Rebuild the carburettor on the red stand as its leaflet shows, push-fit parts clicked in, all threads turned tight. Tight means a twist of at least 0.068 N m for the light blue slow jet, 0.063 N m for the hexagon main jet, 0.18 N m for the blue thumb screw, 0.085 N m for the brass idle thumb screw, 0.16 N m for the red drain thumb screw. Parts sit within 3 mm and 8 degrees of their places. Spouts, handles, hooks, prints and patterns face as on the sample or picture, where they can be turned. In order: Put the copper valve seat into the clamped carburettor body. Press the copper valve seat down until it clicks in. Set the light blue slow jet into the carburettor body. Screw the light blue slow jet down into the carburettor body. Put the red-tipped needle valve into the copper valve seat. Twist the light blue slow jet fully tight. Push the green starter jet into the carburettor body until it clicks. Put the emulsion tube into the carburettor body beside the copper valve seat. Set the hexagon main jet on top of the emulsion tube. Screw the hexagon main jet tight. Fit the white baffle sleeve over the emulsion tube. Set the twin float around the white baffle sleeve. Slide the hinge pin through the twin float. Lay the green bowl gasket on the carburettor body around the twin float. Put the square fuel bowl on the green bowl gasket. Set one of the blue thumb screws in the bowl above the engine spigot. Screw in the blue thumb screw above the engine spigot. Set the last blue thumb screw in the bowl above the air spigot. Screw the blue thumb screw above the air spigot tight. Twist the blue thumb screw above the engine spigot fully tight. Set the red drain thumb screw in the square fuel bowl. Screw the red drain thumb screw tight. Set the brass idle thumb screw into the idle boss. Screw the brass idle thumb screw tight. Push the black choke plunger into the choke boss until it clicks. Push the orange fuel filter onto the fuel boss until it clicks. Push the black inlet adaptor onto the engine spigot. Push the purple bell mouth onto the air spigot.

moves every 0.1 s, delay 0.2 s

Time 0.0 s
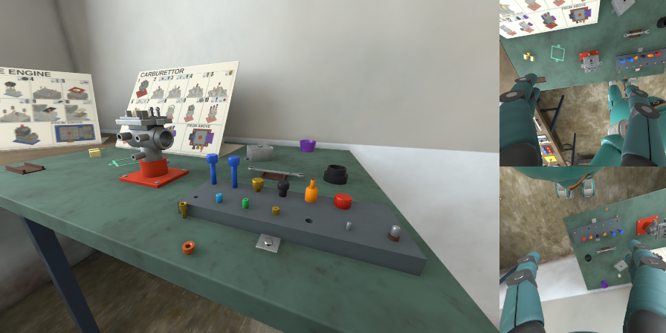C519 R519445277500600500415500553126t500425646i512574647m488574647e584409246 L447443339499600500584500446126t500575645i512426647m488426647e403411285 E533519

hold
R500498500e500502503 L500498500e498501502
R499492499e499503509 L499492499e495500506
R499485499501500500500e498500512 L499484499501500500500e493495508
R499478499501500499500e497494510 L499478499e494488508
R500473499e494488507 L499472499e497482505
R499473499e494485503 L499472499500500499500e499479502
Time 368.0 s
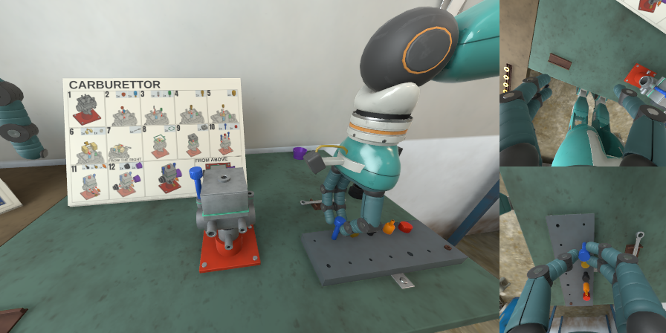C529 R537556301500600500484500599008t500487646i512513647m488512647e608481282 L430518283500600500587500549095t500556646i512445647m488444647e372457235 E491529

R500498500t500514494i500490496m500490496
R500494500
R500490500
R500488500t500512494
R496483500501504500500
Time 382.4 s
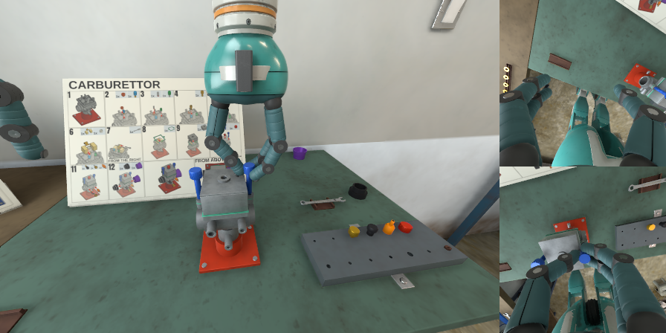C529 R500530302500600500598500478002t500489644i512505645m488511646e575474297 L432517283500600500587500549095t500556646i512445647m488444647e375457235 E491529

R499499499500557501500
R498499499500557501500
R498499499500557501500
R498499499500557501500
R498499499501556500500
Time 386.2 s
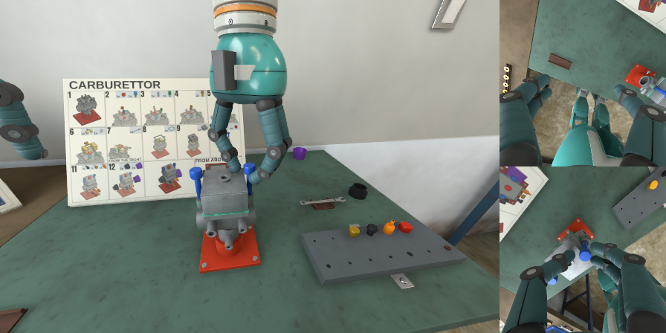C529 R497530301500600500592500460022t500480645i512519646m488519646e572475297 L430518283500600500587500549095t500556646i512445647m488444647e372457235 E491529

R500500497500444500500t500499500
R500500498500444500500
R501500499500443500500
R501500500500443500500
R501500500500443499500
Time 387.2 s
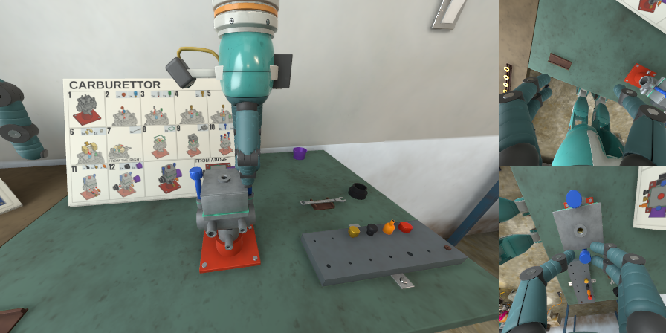C529 R498530301500600500476500597022t500480645i512519646m488519646e573473297 L430518283500600500587500549095t500556646i512445647m488444647e372457235 E491529

R501500501500443499500
R501500501499451500500
R500500501499472500500
R500500501500490500500
hold
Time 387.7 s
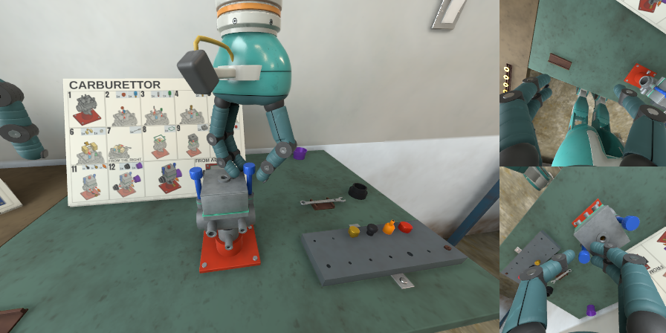C529 R498530301500600500409500541022t500480645i512519646m488519646e573472297 L430518283500600500587500549095t500556646i512445647m488444647e372457235 E491529

hold
Rt500504500i500495500m500496500
hold
Rt500504500m500496500
Rt500504500i500495500m500496500
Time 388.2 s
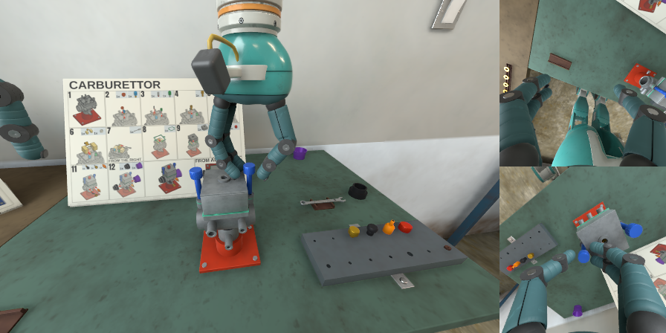C529 R498530301500600500406500533019t500481645i512517647m488518646e573472297 L430518283500600500587500549095t500556646i512445647m488444647e372457235 E491529

Rt500504500i500495500m500496500
Rt500504500i500495500m500496500
Rt500499500i500495500m500496500
Rt500499500i500495500m500501500
Rt500503499i500498499m500499499
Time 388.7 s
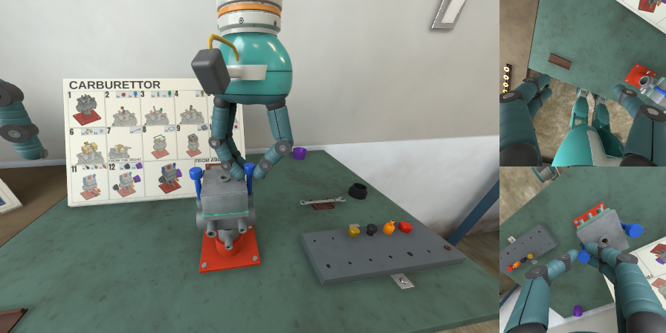C529 R498530301500600500406500533009t500486646i512511647m488513647e573472297 L430518283500600500587500549095t500556646i512445647m488444647e372457235 E491529

Rt500516493i500491495m500490496
Rt500524489i500485492m500484493
Rt500521490i500486493m500485494
R499499500500507500500t500521489i500485493m500484493
R499499499500528500500t500522488i500484492m500482492
R498499499500547500500t500523487i500483492
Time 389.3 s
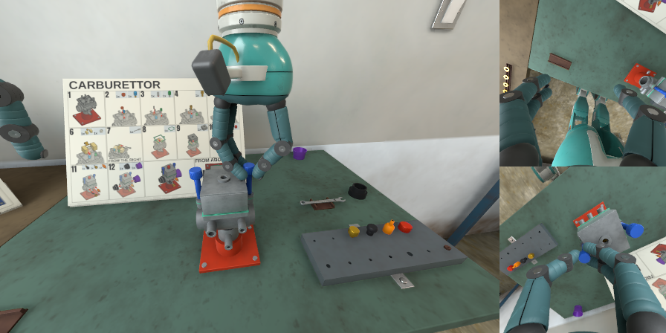C529 R498530301500600500406500534004t500488645i512508646m488511646e573472297 L430518283500600500587500549095t500556646i512445647m488444647e372457235 E491529

R498500499500555501500t500525486i500482491m500481491
R498499499500557501500t500527484i500481490m500479490
R498499499500556500500t500529482i500480489m500477488
R498499500500556500500
R498499500500557500500t500528483
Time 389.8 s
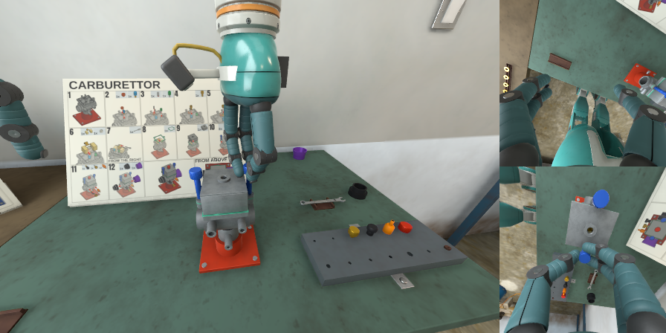C529 R498530301501600500478500598003t500489644i512507645m488511646e573473297 L430518283500600500587500549095t500556646i512445647m488444647e372457235 E491529

R498499500500557501500
R499499500500557501500
R499499500500556500500e499498500
R499499500500557500500
R499499500500557500500
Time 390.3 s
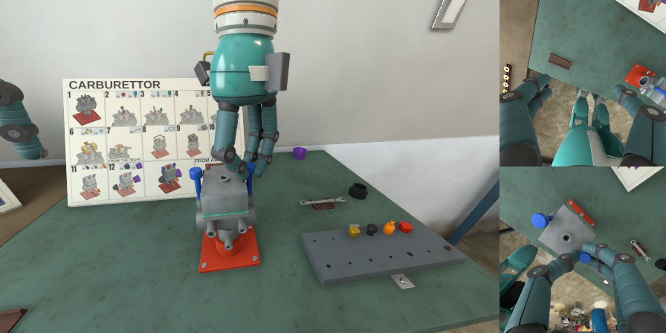C529 R500530301500600500567500574003t500489644i512507645m488511646e575474297 L432517283500600500587500549095t500556646i512445647m488444647e375457235 E491529

R499499500500557501500
R499499499500556501500
R499499499500556500500
R499499499500556500500
R499499499500556501500
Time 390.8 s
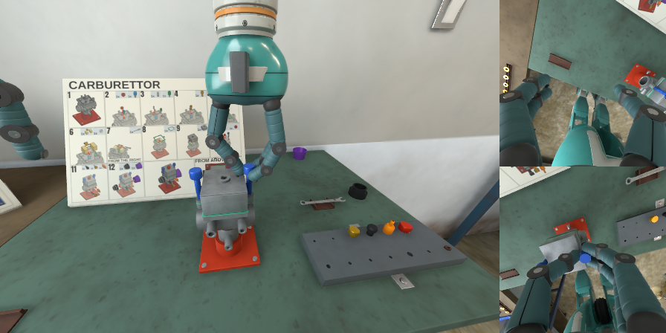C529 R500530302500600500598500478003t500490644i512507645m488511646e575474297 L432517283500600500587500549095t500556646i512445647m488444647e375457235 E491529

R499499499500557501500
R499499499500557501500
R499499498500556500500
R499499498500557500500
R499499498501557501500
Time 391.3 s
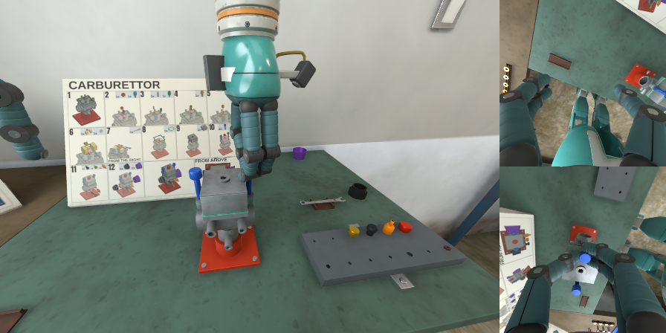C529 R498530302500600500530500404003t500489644i512507645m488511646e573476297 L430518283500600500587500549095t500556646i512445647m488444647e372457235 E491529

R499499498501556501500
R498499498500556501500
R498499498500556501500
R498499499500549500500
R498499499500529500500
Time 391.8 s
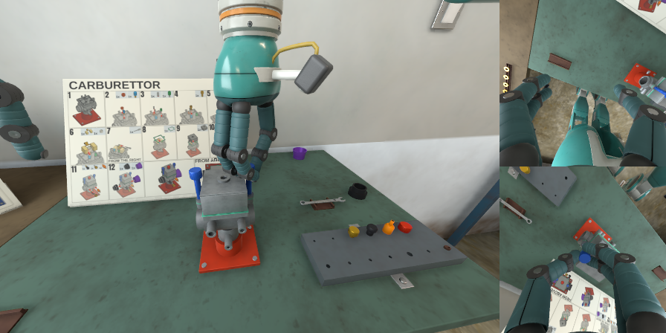C529 R499531302500600501431501427003t500489644i512507645m488511646e573478297 L430518283500600500587500549095t500556646i512445647m488444647e372457235 E491529

hold
hold
R500500500500500500500
hold
hold
Rt500527483m500476487
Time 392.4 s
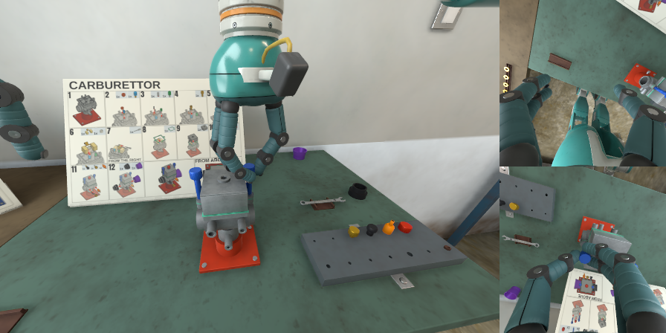C529 R499531301500600500410501457003t500489644i512507645m488511646e573479297 L429518283500600500587500549095t500556646i512445647m488444647e372457235 E491529

R499500500
Rt500515493i500490496m500487495
Rt500501500i500500501m500500501
Rt500499500i500501500m500502500
Rt500498500i500502500m500503500
Rt500497499i500504499m500504499
Rt500495499i500509500m500507500
Rt500493500i500511501m500508501
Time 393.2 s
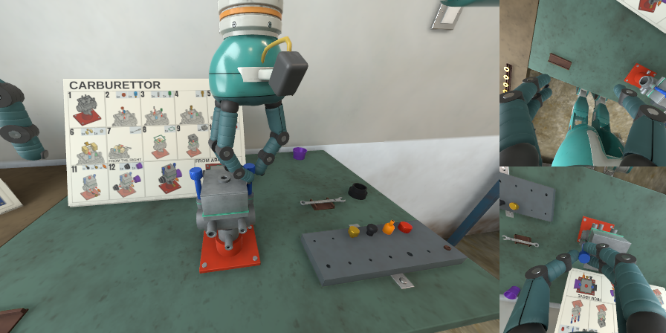C529 R499531302501600500410501456008t500486645i512509646m488513646e573479297 L430518283500600500587500549095t500556646i512445647m488444647e372457235 E491529

Rt500496501i500512501m500505501
Rt500498501i500505501m500501501
hold
R500500500500487500500
R499500501500465500500
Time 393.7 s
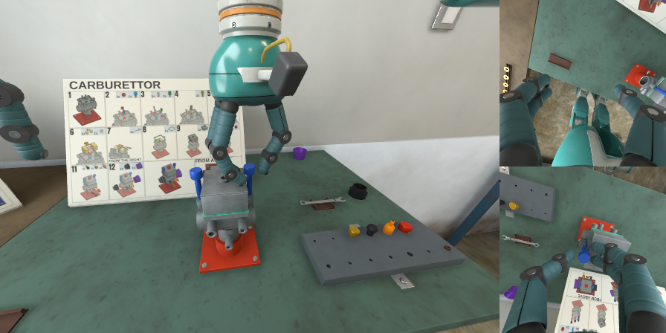C529 R499531302501600500410501456023t500480645i512520646m488520646e573479297 L430518283500600500587500549095t500556646i512445647m488444647e372457235 E491529

R498500501500450500500
R498500501500444500500
R499500500500443500500i500499500
R499500500500443499500
R499500500500443499500
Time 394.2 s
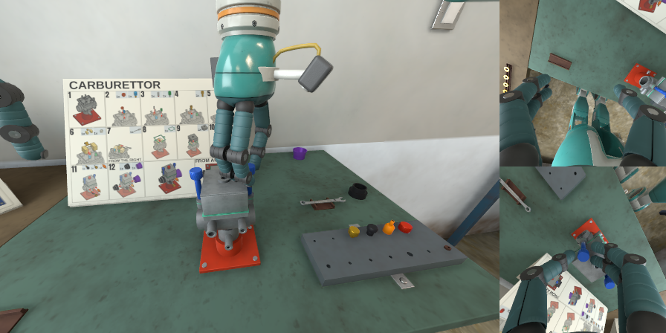C529 R498530302500600500475500403022t500480645i512520647m488519647e573477297 L430518283500600500587500549095t500556646i512445647m488444647e372457235 E491529

R498500500500443500500
R499500500500443500500
R499500500500443500500
R499500499500444500500
R499500499500443499500
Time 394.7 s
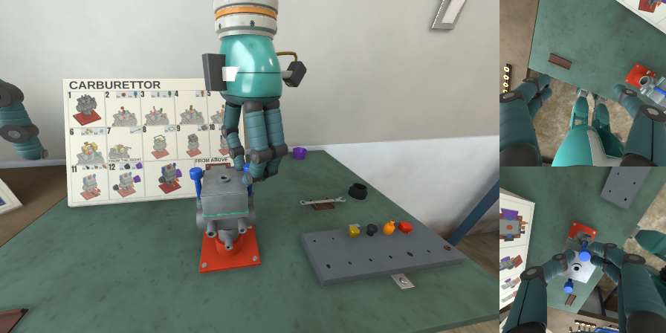C529 R497530302500600500564500423022t500480645i512519647m488519647e573476297 L430518283500600500587500549095t500556646i512445647m488444647e372457235 E491529

R500500499500443499500
R500500498500444500500
R500500497499444500500
R500500498500443500500t500498500
R500500499500443500500
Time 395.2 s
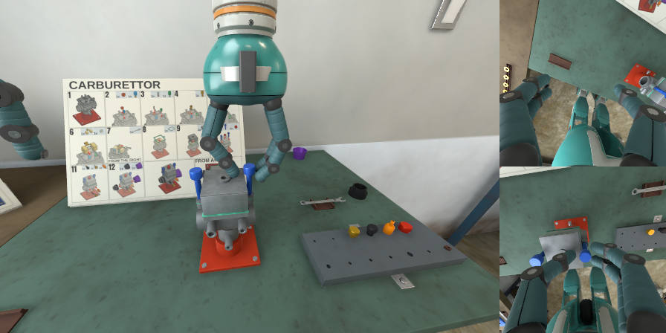C529 R500530301500600500598500518021t500481645i512519647m488519647e575474297 L432517283500600500587500549095t500556646i512445647m488444647e375457235 E491529

R501500499500443500500
R501500500500444499500
R501500500500444499500
R501500500500443500500
R501500500500443500500
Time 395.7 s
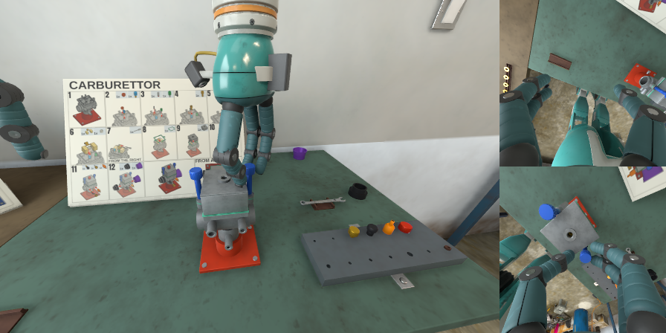C529 R497530301501600500533500594023t500479645i512519647m488519647e572474297 L430518283500600500587500549095t500556646i512445647m488444647e372457235 E491529

R502500500500443500500
R502500500500443500500
R501500501500443499500
R500500501500444499500
R500500501500456500500
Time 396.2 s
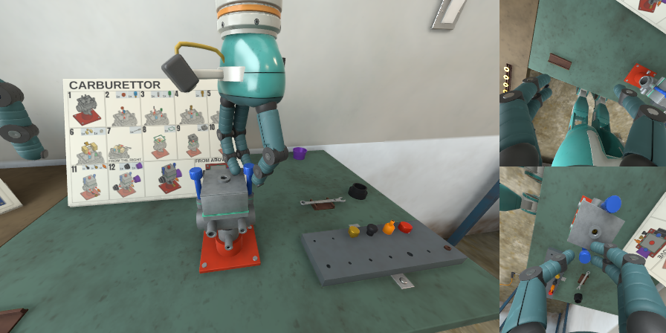C529 R498530301500600500434500575023t500479645i512519647m488519647e573473297 L430518283500600500587500549095t500556646i512445647m488444647e372457235 E491529

R500500500500478500500
hold
R500500500
hold
Rt500504500i500495500m500495500
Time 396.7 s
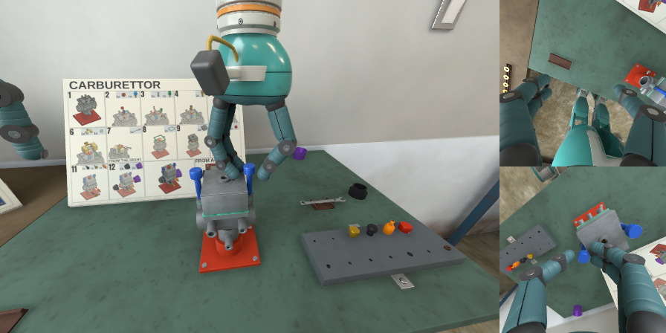C529 R498530301500600501406500533023t500479645i512519647m488519647e573472297 L430518283500600500587500549095t500556646i512445647m488444647e372457235 E491529

hold
Rt500504500i500495500m500494500
Rt500504500i500495500m500494500
Rt500504500i500495500m500494500
Rt500504500i500495500m500494500
Rt500499500i500495500m500499499
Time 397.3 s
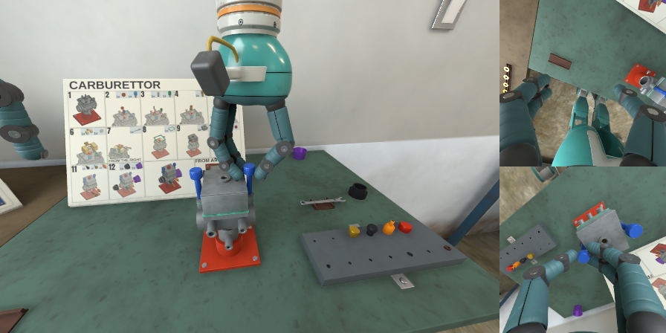C529 R498530301500600501406500533012t500484645i512513647m488513647e573472297 L430518283500600500587500549095t500556646i512445647m488444647e372457235 E491529

Rt500499500i500495500m500500499
Ri500497500
Rt500513495i500491496m500488496
Rt500522490i500484492m500481492
Rt500523489i500483491m500479491
R500500500500513500500
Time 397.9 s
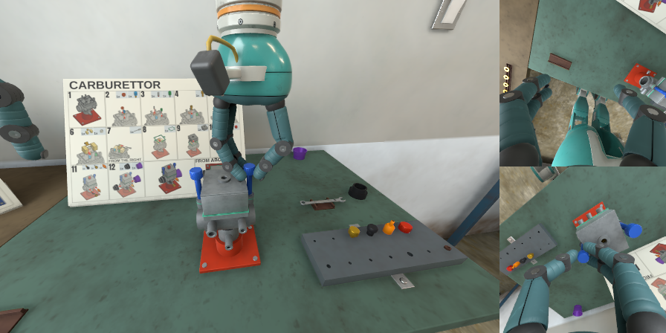C529 R498530301500600501406500533006t500486645i512508647m488511647e573472297 L430518283500600500587500549095t500556646i512445647m488444647e372457235 E491529

R500500499500535500500
R499500499500551500500
R499500499500556501500
R499500499500557501500t500523487i500483491m500478489
R499500499500556501500t500526485i500480490m500476488
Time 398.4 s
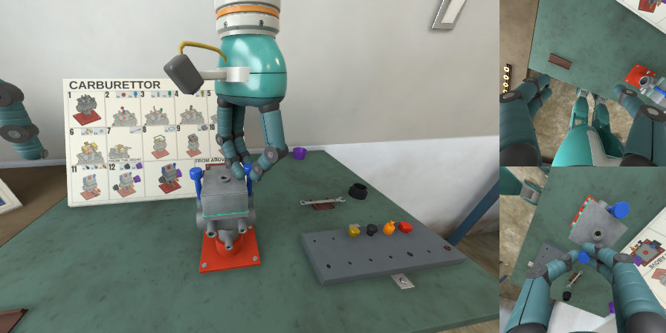C529 R498530301501600501437500578004t500488645i512507646m488510647e573473297 L430518283500600500587500549095t500556646i512445647m488444647e372457235 E491529

R499500499500556500500t500528483i500478488m500473486
R498499499500557500500
R498499499499556501500
R498499499500556501500
R498499499500556501500
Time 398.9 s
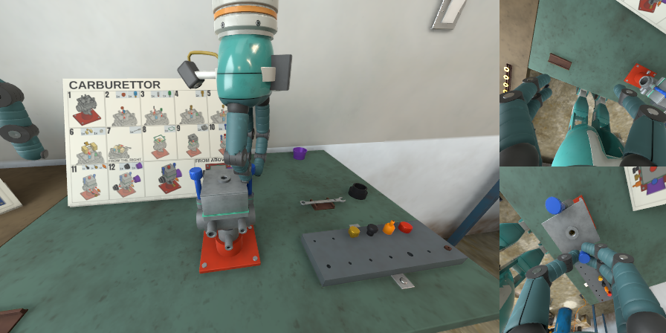C529 R501530301501600500537499593003t500488644i512506646m488510647e575473297 L432517283500600500587500549095t500556646i512445647m488444647e375457235 E491529

R498499499500557501500e500499500
R498499499500557501500
R498499499500556501500
R498499499500556501500
R498499499500557501500
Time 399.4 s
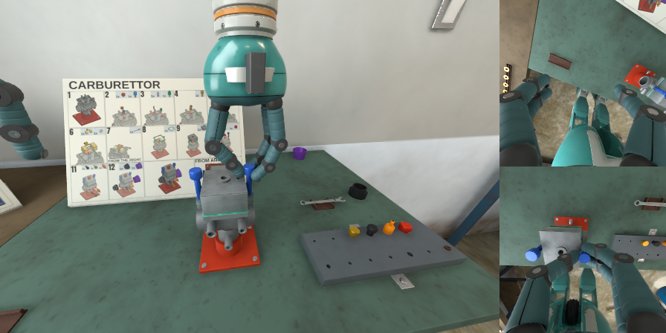C529 R500530301500600500599500514003t500488644i512506646m488510647e575474297 L432517283500600500587500549095t500556646i512445647m488444647e375457235 E491529

R498499499500557501500
R498499499500557501500
R498499499500556501500
R498500499500556501500i500482490m500471484
R498500499500481500500
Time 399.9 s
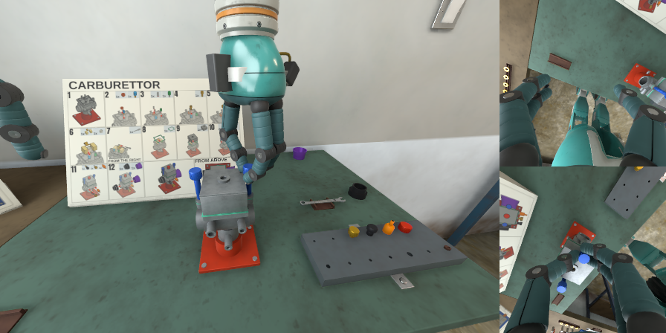C529 R501530302501600500561500421001t500488644i512500643m488513648e575475297 L432517283500600500587500549095t500556646i512445647m488444647e375457235 E491529

R495499499500458501500
R496499498t500528483i500492495m500470485
hold
hold
R496498496500507502500
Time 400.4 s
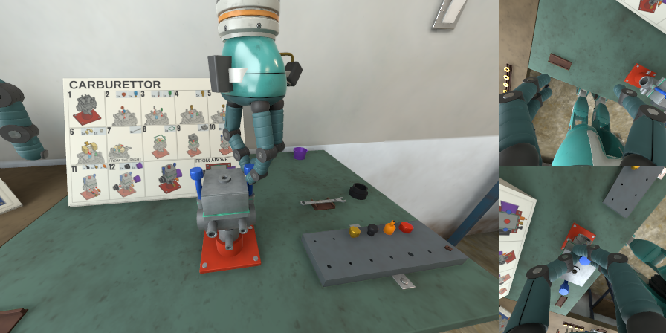C529 R502530302502600500566499424000t500490644i512494640m488514648e576475297 L432517283500600500587500549095t500556646i512445647m488444647e375457235 E491529

R494497494501514502500
R494497494501516502500
R494498494500516502500
R494498494500517502500
R493498495500517502500
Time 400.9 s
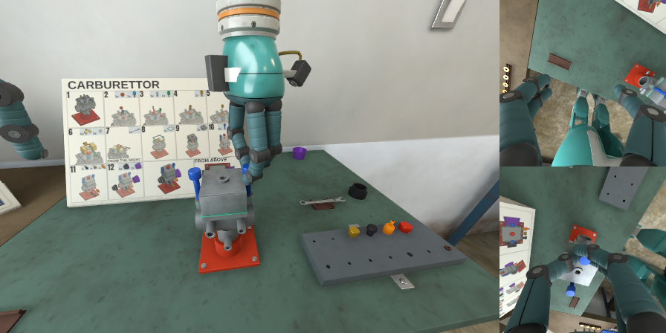C529 R501530302501600501549501413000t500490644i512494640m488514648e576476296 L432517283500600500587500549095t500556646i512445647m488444647e375457235 E491529

R492498495500517502500
R492498495500518502500
R491498496500518503500
R490498496501518503500
R489498497501518503500
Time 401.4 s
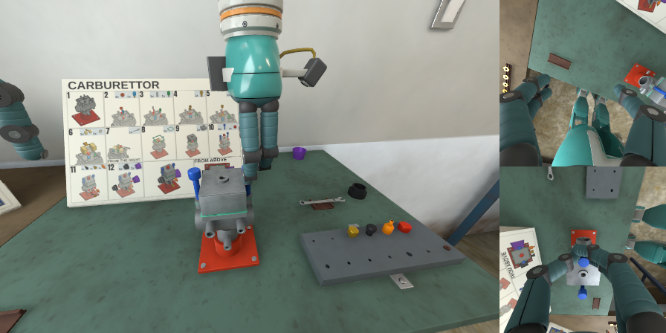C529 R502530302502600501519500402000t500490644i512494640m488514649e576476296 L432517283500600500587500549095t500556646i512445647m488444647e374457235 E491529

R488498498501517503500
R487498498501511503500
R486498499501505504500i500490494m500469484
hold
R486498500
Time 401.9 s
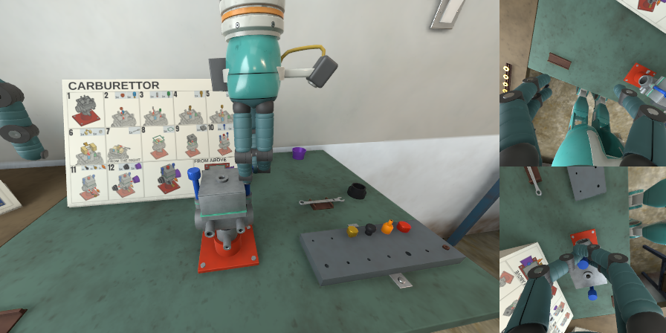C529 R500531301503600500495500400000t500492643i512495640m488513648e573477297 L429518283500600500587500549095t500556646i512445647m488444647e371457235 E491529

R497500500500500500500
hold
hold
hold
R500500500500500500500
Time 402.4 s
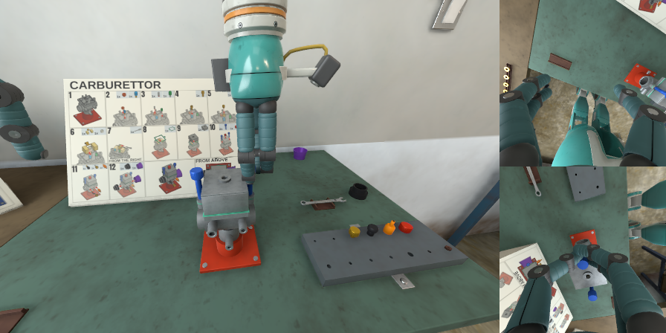C529 R501531301504600499495499400000t500492643i512495640m488512648e574477297 L429518283500600500587500549095t500556646i512445647m488444647e372457235 E491529

hold
hold
Rt500525484i500491494
Rt500524485i500492495m500471486
Rt500511494i500497498m500486495
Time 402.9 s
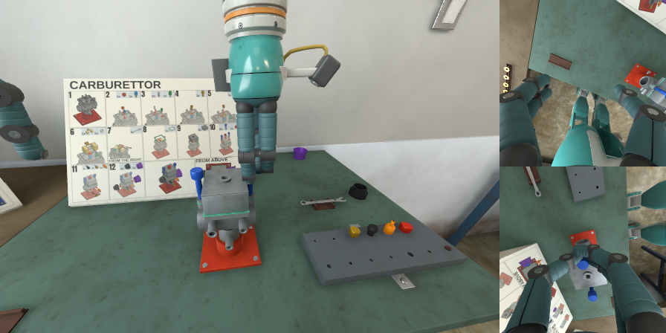C529 R501531301504600499496499400000t500492643i512495640m488512648e574477297 L430518283500600500587500549095t500556646i512445647m488444647e372457235 E491529

Rt500498500i500502500m500500501
Rt500497500i500503500m500502500
Rt500496500i500505501m500503500
Rt500496500i500506501m500504499
Rt500490501i500516504m500509499
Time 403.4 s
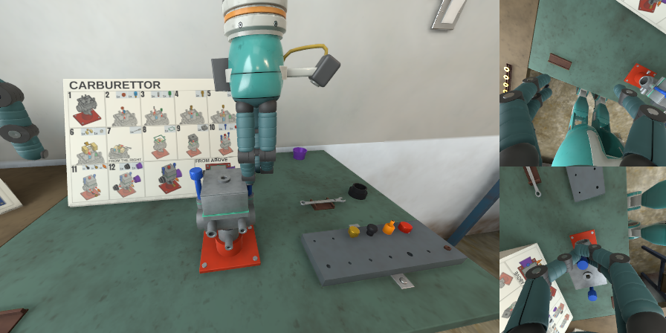C529 R501530301504600499496499400000t500489644i512497640m488514649e574477297 L430518283500600500587500549095t500556646i512445647m488444647e372457235 E491529

Rt500492501i500518504m500507498
Rt500494501i500516504
Ri500510503
Rt500499501i500506502
hold
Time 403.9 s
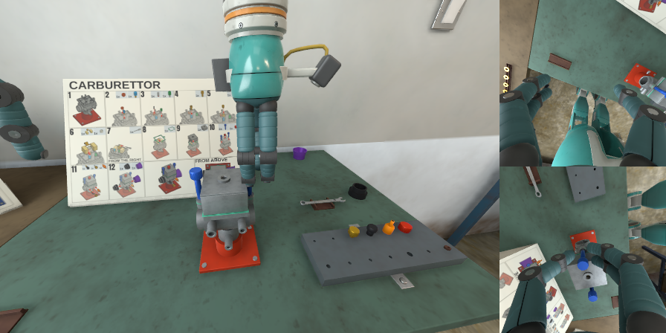C529 R501531301504600499495499400022t500479645i512516645m488521646e574477297 L430518283500600500587500549095t500556646i512445647m488444647e372457235 E491529

Rm500501500
hold
hold
Rm500500501
hold
R499500500
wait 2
R492497500
R487494500m500499500
R489492500500500501500m500499500
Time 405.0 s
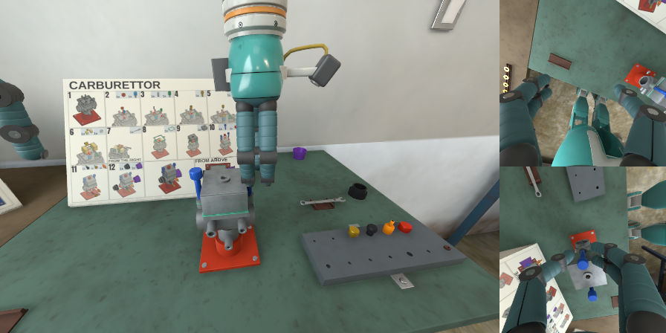C529 R501530301505600499495499400024t500479646i512520646m488521647e574477297 L430518283500600500587500549095t500556646i512445647m488444647e372457235 E491529

R496491501501501502500
R500490500501501503500
R501490500501501503500
R500494500
hold
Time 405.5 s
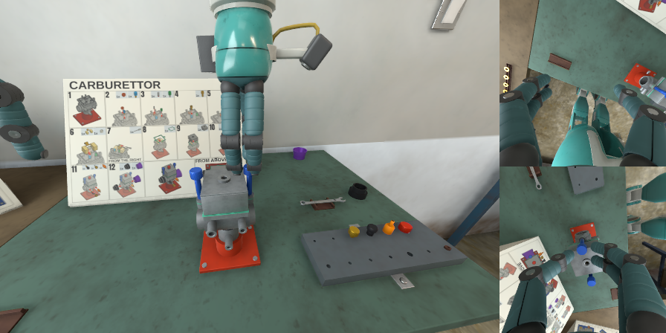C529 R497526301501600500495500400024t500479646i512520646m488520647e571475297 L430518283500600500587500549095t500556646i512445647m488444647e372457235 E491529

hold
hold
R501499500500478500500t500499500i500501500m500501500
R501499500500456500500
R501500500500448500500
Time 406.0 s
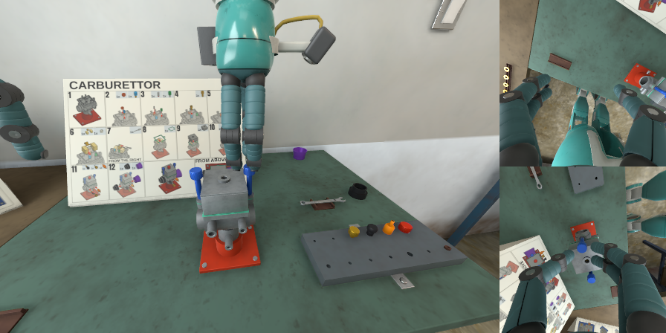C529 R497525301500600500498500400024t500479646i512520646m488520647e572474297 L430518283500600500587500549095t500556646i512445647m488444647e372457235 E491529

R500500500500448499500
R500499500500448499500
R500499500499447499500
R501500500499448500500
R501500500500448500500
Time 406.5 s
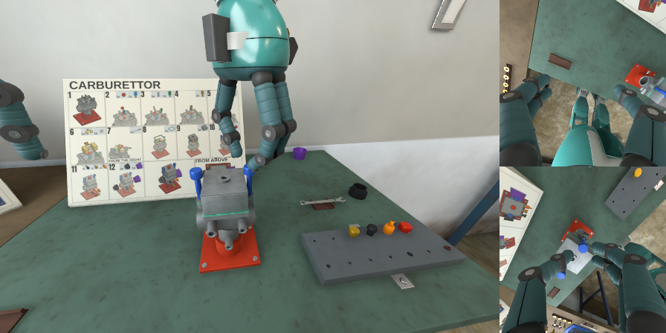C529 R498524301501600500586499449026t500478646i512521646m488521647e572473297 L430518283500600500587500549095t500556646i512445647m488444647e372457235 E491529

R501500500500448500500
R500499500500448500500
R501499499500448500500
R501500499500447500500
R501500500500448499500
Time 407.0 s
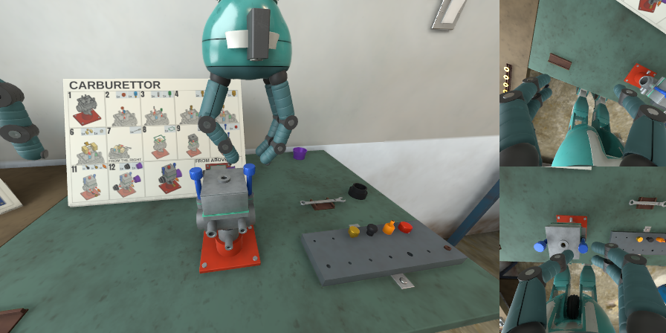C529 R498524301500600500594500533026t500478646i512521646m488521647e573473297 L430518283500600500587500549095t500556646i512445647m488444647e372457235 E491529

R501500500500448499500
R500499500500447500500
R500499500500448500500
R501499500500448500500
R501500500500448500500
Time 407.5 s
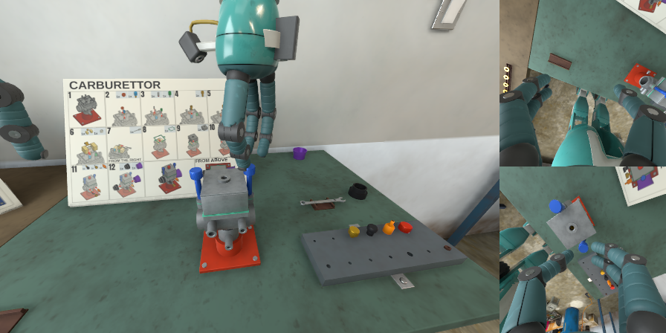C529 R498524301500600501525499597026t500478646i512521646m488521647e573472297 L430518283500600500587500549095t500556646i512445647m488444647e372457235 E491529

R501500500500448500500
R501500500500449499500
R500500500500454499500
R500500500500461500500
R500500500500470500500
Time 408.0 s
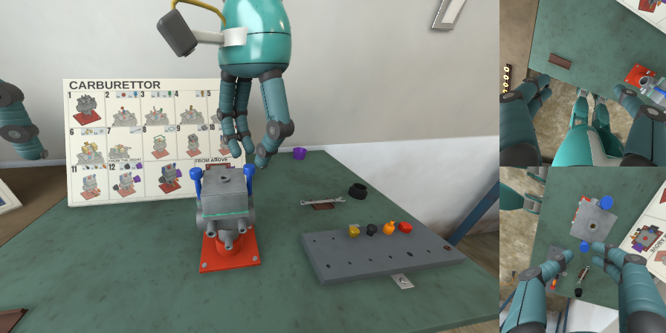C529 R499524301500600501435500576026t500478646i512521646m488521647e574472297 L430518283500600500587500549095t500556646i512445647m488444647e372457235 E491529

R501499500500479500500
R500499500500489500500
R500500500
hold
hold
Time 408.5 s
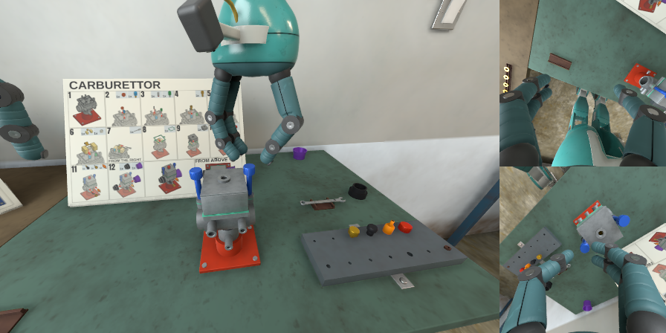C529 R499523301499600501410499544026t500478646i512521646m488521647e574471297 L430518283500600500587500549095t500556646i512445647m488444647e372457235 E491529

hold
R500505500t500502499i500499499m500498499
R500509501t500507498i500495499m500494498
R499511501499500499500t500503499i500499499m500498499
R499509500t500507498i500495499m500495499
R500508500t500498501i500501501m500502501
R500506500
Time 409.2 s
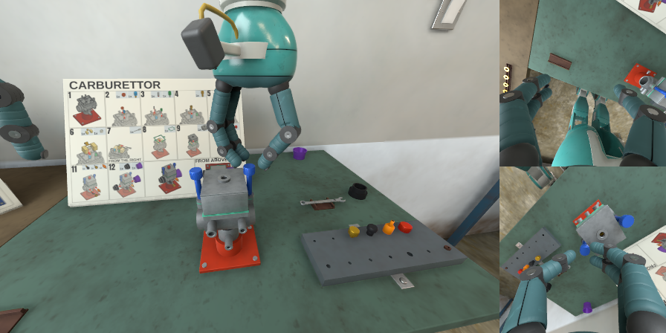C529 R499527301500600500410500544019t500482644i512518646m488517646e574473297 L430518283500600500587500549095t500556646i512445647m488444647e372457235 E491529

R500504500500501500500
hold
hold
hold
R500499500500524500500t500504500i500495500m500495500
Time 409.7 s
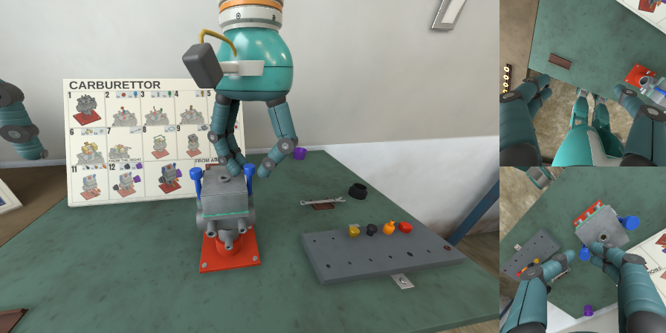C529 R499529301500600500411501545021t500480645i512519647m488519646e573475297 L430518283500600500587500549095t500556646i512445647m488444647e372457235 E491529

R500500499500548500500
R499500499500557500500t500504500i500495500
R499500499500558501500t500504500i500495500m500495500
R499500500500559501500t500504500i500495500m500495500
R499500500500559500500t500504500i500498500m500495500
